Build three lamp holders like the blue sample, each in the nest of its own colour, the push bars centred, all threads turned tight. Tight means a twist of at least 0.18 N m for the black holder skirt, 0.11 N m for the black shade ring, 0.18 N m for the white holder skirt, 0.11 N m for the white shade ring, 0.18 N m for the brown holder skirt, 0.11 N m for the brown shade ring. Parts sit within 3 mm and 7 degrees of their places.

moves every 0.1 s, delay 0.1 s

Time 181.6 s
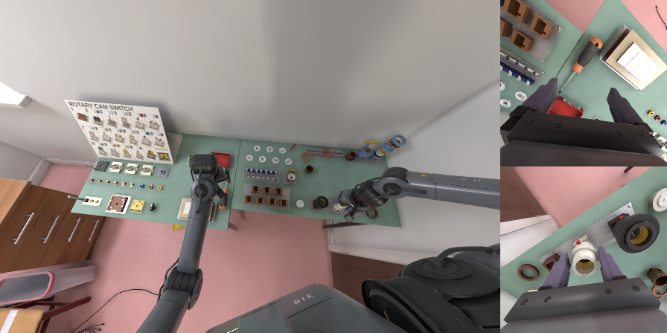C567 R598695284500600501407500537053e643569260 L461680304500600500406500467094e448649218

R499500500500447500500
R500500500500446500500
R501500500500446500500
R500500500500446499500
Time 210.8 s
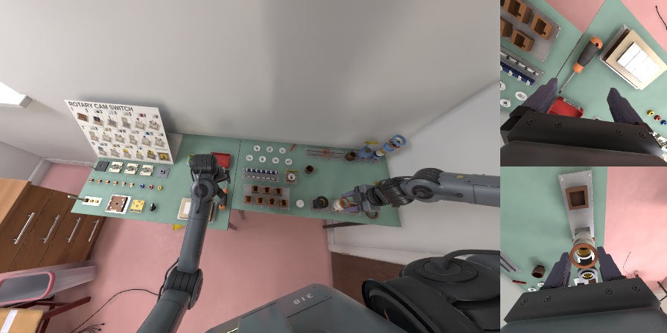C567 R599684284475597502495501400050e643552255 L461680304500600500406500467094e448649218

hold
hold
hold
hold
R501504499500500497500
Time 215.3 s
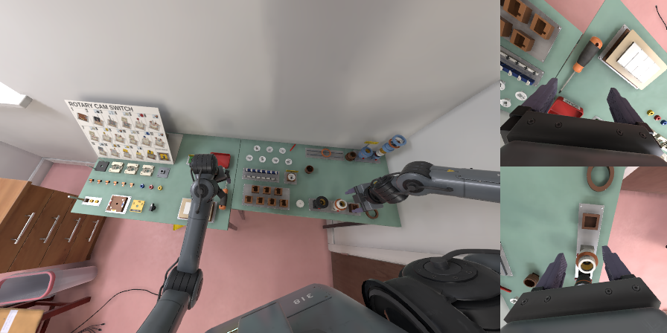C567 R614683287500600502527502404067e645551257 L463677305500600500405500468094e450646219

R548514509500465500500
R549514510499464500500
R549514510500463499500
R549514509500463499500
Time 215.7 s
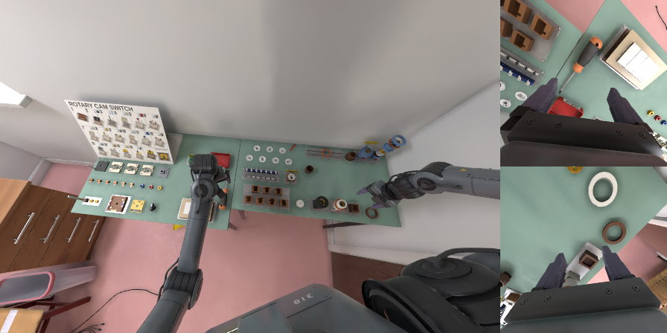C567 R632692290499600501574501432067e643555258 L461680304500600500406500467094e448649218

R548514508500464500500
R543513509500468500500
R537511508500473499500
R525512505500481499500
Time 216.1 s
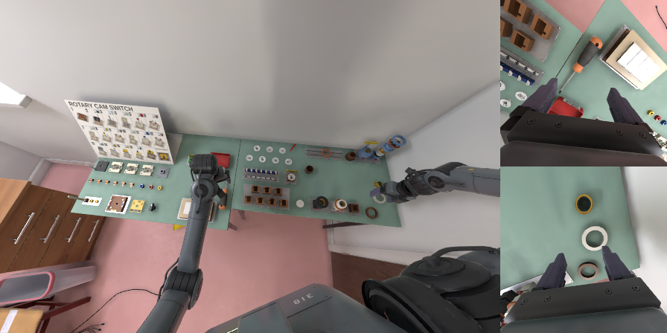C567 R652698294499600500597501475067e643561259 L461680304500600500406500467094e448649218

R514513502500489500500
R505508500
R501502500
R501500501501500499500
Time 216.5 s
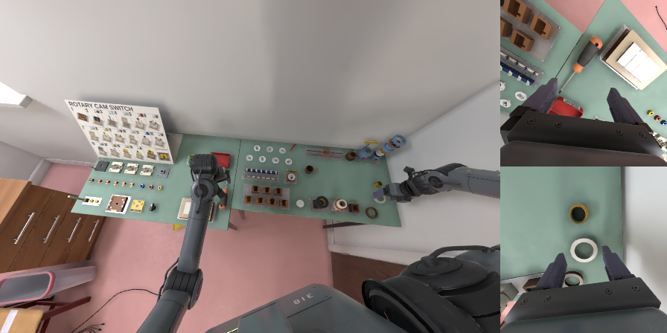C567 R655701294499600500599501484067e643565260 L461680304500600500406500467094e448649218

hold
hold
hold
R500506500
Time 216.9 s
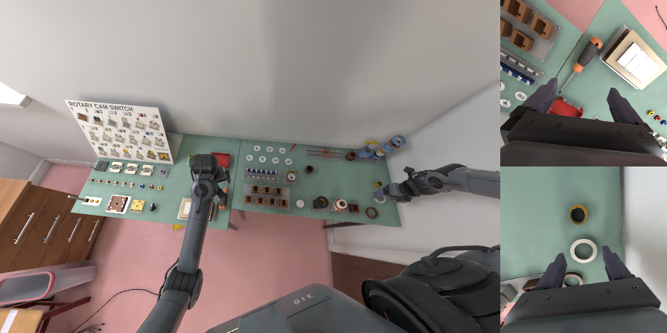C567 R655701294500600501599500484067e643565260 L461680304500600500406500467094e448649218

R500513500499500500500
R500516500
R500514500
R500508500
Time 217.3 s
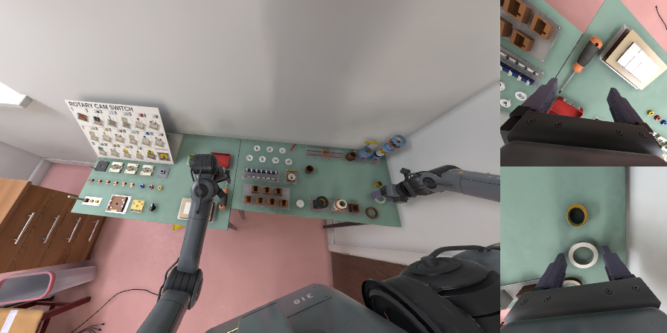C567 R655707294500600500599500484067e643571260 L461680304500600500406500467094e448649218

hold
hold
R500500500500500500477
hold
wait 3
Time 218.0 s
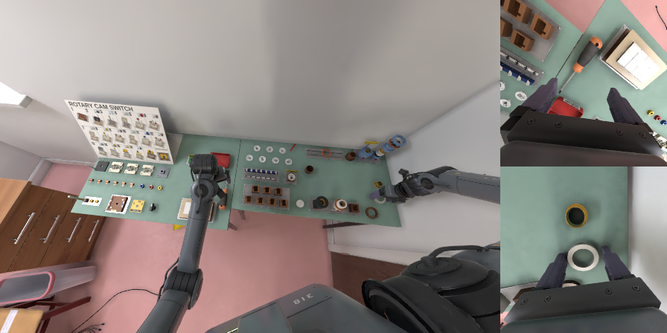C567 R656708294500600500599500484067e643572260 L461680304500600500406500467094e448649218

hold
hold
hold
R496491500500496500500
R491482498499491500500
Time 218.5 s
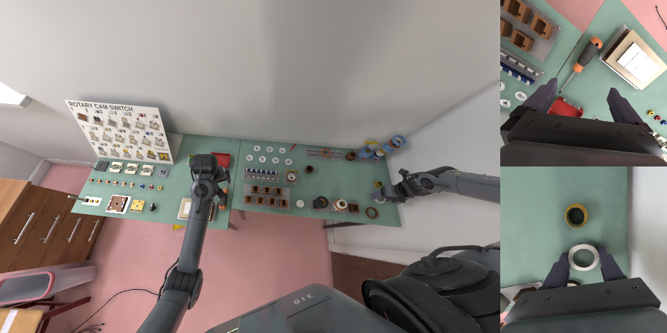C567 R655708294500600500599500485054e643570260 L461680304500600500406500467094e448649218

R482480496498481500500
R471483494497471500500
R461482491496462499500
R456479490495455499500
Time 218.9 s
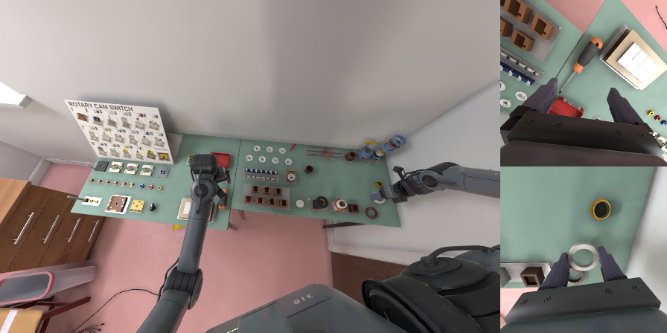C567 R648697293501600497598500519054e645558261 L463677305500600500405500468094e450646219

R454478490495452498500
R453478490496452497500
R453478490497452497500
R454478491497452496500
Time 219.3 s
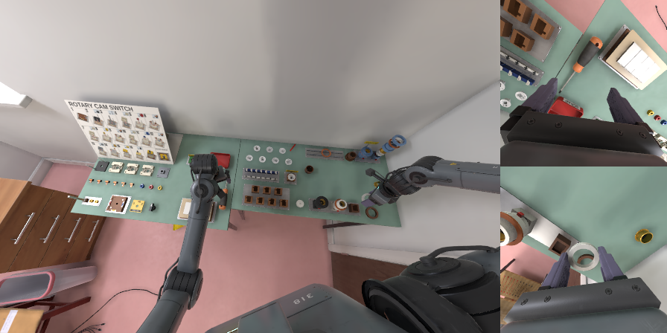C567 R627687288509599494560499580054e644552262 L463677305500600500405500468094e450646219

R454478492498452495500
R455480492499453495500
R460486494499459496500
R468494496500468497500
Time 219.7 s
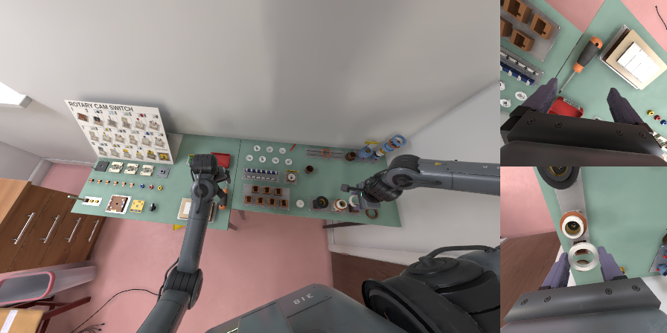C567 R607677285518598502492500600054e644558263 L463677305500600500405500468094e450646219

R481507497500480498500
R492518498500492499500
R498515499500498500500
hold
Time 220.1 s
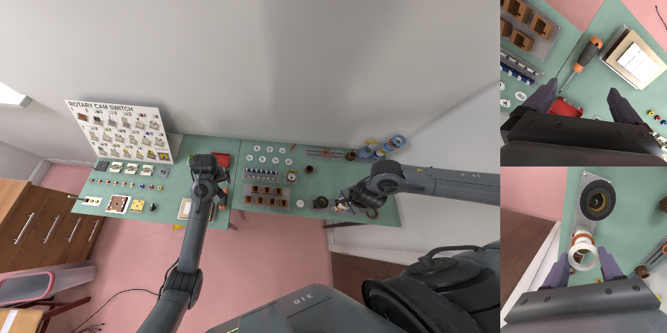C567 R598683283520598507467500594054e642572262 L461680304500600500406500467094e448649218

hold
hold
hold
hold
hold
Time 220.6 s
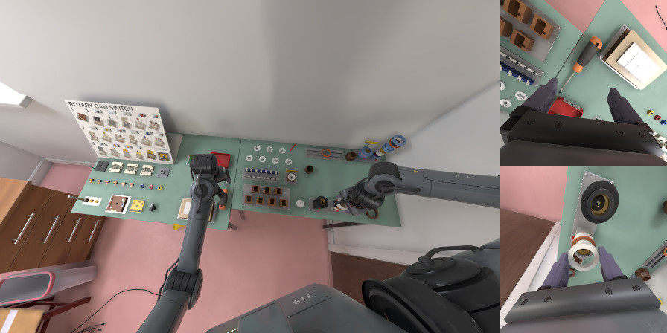C567 R598684283519598507466500594054e642572262 L461680304500600500406500467094e448649218

R499503500
R498507500
R498507500
R500504500
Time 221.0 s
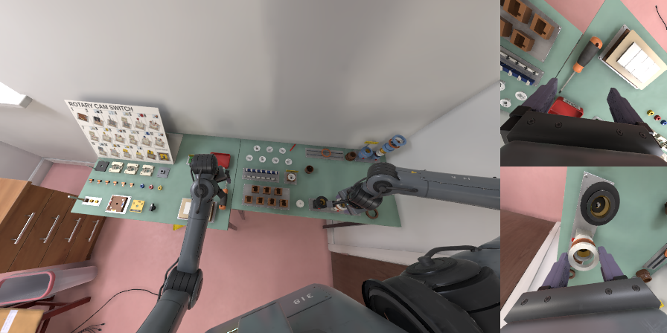C567 R600684284519598507467500594054e645573262 L463677305500600500405500468094e450646219

R502502501
R503502501
R502502501
R501501500
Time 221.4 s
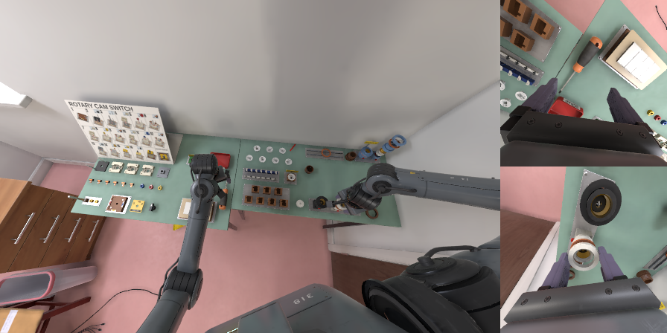C567 R600685284520598507467500594054e645572262 L463677305500600500405500468094e450646219

R500501500499500504500
R500502500497500507500
R501502500497500509500
R500502500497500509500
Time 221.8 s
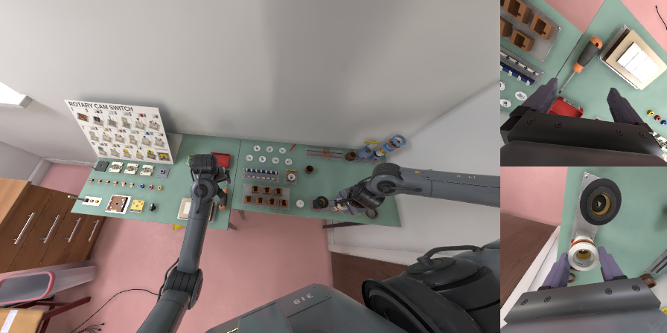C567 R598688284511599504466500594054e642568262 L461680304500600500406500467094e448649218

R500502500497500509500
R499501500497500508500
R500500500498500505500
hold
